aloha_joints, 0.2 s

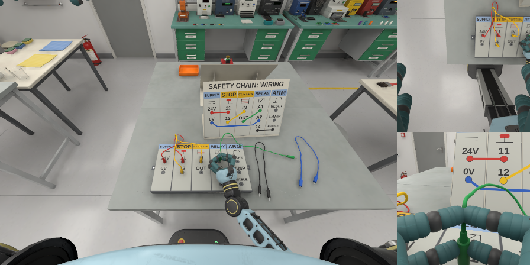R joints -20 14 -30 96 51 28 43, 453 -94 936, 98 20 1, 20 -98 1, 0, tips 19 -6 109, 19 6 109, -19 11 108, -19 -11 108. L joints 153 24 -138 53 -39 115 -74, 468 272 1468, 0 0 -100, 0 -100 0, 112, tips 19 66 131, 19 -66 131, -19 -66 131, -19 66 131. Torso joints 832. Base. Head 0 53. Camera 127 1 1524, 61 0 -80, 0 -100 0
[2.674, 0.410, -2.402, 0.920, -0.674, 2.005, -1.291, 1.00, 0.019, 0.066, 0.131, 0.019, -0.066, 0.131, -0.019, -0.066, 0.131, -0.019, 0.066, 0.131, -0.354, 0.241, -0.527, 1.672, 0.889, 0.489, 0.755, 0.00, 0.019, -0.006, 0.109, 0.019, 0.006, 0.109, -0.019, 0.011, 0.108, -0.019, -0.011, 0.108, 0.832, 0.000, 0.000, 0.000, 0.001, 0.919]

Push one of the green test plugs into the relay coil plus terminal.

[2.672, 0.409, -2.402, 0.918, -0.674, 2.006, -1.292, 1.00, 0.019, 0.066, 0.131, 0.019, -0.066, 0.131, -0.019, -0.066, 0.131, -0.019, 0.066, 0.131, -0.342, 0.246, -0.536, 1.647, 0.884, 0.504, 0.772, 0.00, 0.019, 0.004, 0.101, 0.019, -0.008, 0.096, -0.019, -0.003, 0.096, -0.019, 0.003, 0.097, 0.832, 0.000, 0.000, 0.000, 0.001, 0.919]
